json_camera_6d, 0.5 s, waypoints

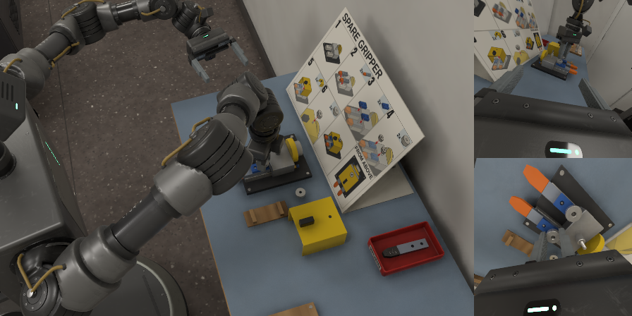R 67 9 1331, 5 54 84, 37 -79 49, 24. L -31 -239 1435, 52 77 -38, -85 43 -29, 110. Base. Camera 1190, -5 -55 -84
{"right": {"position": [0.067, 0.009, 1.331], "rotation": [-0.929, -0.285, 0.237, 0.367, -0.789, 0.493], "gripper": 0.024}, "left": {"position": [-0.031, -0.239, 1.435], "rotation": [0.055, -0.477, -0.877, -0.854, 0.432, -0.289], "gripper": 0.110}, "base": [0.000, 0.000, 0.000]}

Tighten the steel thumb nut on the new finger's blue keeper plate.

{"right": {"position": [0.067, 0.008, 1.331], "rotation": [-0.503, -0.711, 0.492, 0.863, -0.444, 0.240], "gripper": 0.000}, "left": {"position": [-0.031, -0.239, 1.435], "rotation": [0.055, -0.477, -0.877, -0.854, 0.432, -0.289], "gripper": 0.110}, "base": [0.000, 0.000, 0.000]}
